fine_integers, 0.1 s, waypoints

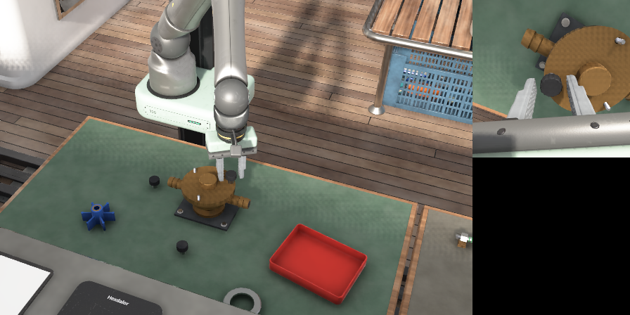R 440 354 111, 0 0 -100, 55 -83 0, 38. Camera 1408 740 1081, -70 -27 -66, -37 93 1
44047,35386,11124,30073,9063,-19,3801

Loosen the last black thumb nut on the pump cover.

44043,35396,11139,30057,9113,-9,1
